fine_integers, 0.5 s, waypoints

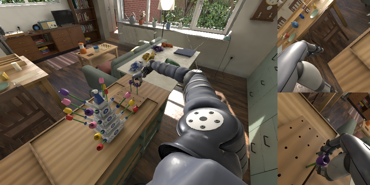R 588 -535 157, 0 0 -100, 93 37 0, 20, tips 15 30 124, 24 64 125, 6 65 125, -10 40 63, -21 39 56. L 534 295 454, 0 0 -100, -100 0 0, 96, tips 15 12 123, 21 -106 124, 4 -106 125, -13 -107 122, -28 -104 102. Base. Head -46 43. Camera 109 -60 703, 51 -52 -68, -72 -70 0
58845,-53542,15676,17673,25951,-29,1980,1520,2963,12416,2430,6375,12522,617,6511,12524,-969,4034,6292,-2062,3901,5639,53440,29476,45389,-22211,22213,-2,9600,1509,1201,12308,2107,-10565,12424,401,-10618,12530,-1251,-10691,12154,-2811,-10437,10222,0,0,0,-7999,7506

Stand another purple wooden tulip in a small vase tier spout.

56755,-51390,22676,17666,25956,-33,495,1619,4300,12021,2226,5701,12300,586,5908,12320,-962,4080,5776,-2098,4032,5235,53396,29507,45427,-22207,22211,-14,9600,1509,1201,12308,2108,-10565,12424,401,-10618,12530,-1251,-10691,12153,-2811,-10437,10222,-20,-1,5,-7984,7508
